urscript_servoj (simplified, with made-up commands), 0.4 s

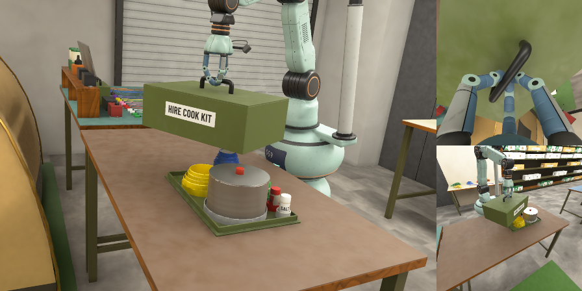R joints -17 8 95 -3 71 -10, 428 122 337, 0 -2 -100, 88 47 -1, 3, tips 0 -17 145, 4 3 146, -6 3 145. Torso joints 275. Base. Camera 994 1250 490, -45 -85 -28, -89 44 9
servoj([-0.2970, 0.1315, 1.6563, -0.0587, 1.2307, -0.1742])
rq_move(250)
set_thumb([0.000, -0.017, 0.145])
set_index([0.004, 0.003, 0.146])
set_middle([-0.006, 0.003, 0.145])
set_torso([0.275])
set_base([0.000, 0.000, 0.0000])

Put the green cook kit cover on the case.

servoj([-0.4480, 0.2264, 1.4903, -0.0664, 1.3127, 0.1976])
rq_move(191)
set_thumb([0.000, 0.012, 0.127])
set_index([-0.030, -0.017, 0.112])
set_middle([0.028, -0.016, 0.112])
